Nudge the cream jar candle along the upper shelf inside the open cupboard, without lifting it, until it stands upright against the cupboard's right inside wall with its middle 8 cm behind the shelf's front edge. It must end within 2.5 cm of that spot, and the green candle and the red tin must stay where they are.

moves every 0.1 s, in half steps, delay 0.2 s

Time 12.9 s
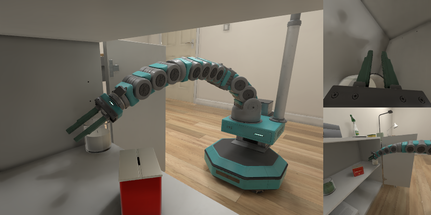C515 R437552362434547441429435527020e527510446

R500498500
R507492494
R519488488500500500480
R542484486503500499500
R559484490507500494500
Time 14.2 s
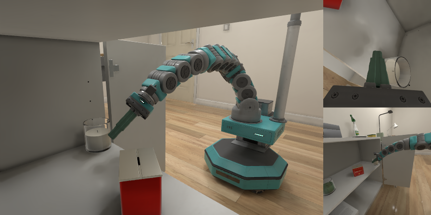C515 R463558372440562450422442522000e553498443

R513516541e527492491
R500512530502500501500e506496496
R489508513e487492500
R481506506
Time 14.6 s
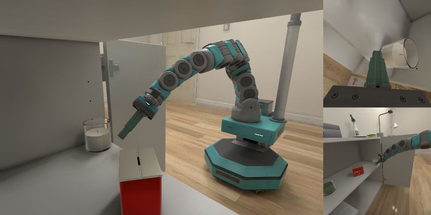C515 R466562382441564451421443522000e559496442

R478502501
R477496500
R477500500
R477500500
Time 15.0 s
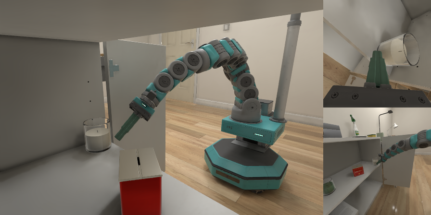C515 R461563382441564451421443521000e552494443

R475498499
R473498498
R477500498
R481498499
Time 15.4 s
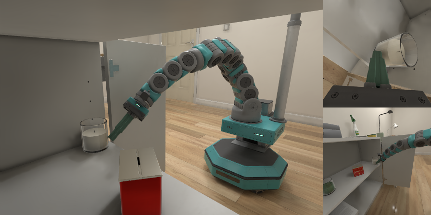C515 R456563382441565451420443521000e546494444

R487498501
hold
hold
R498498499
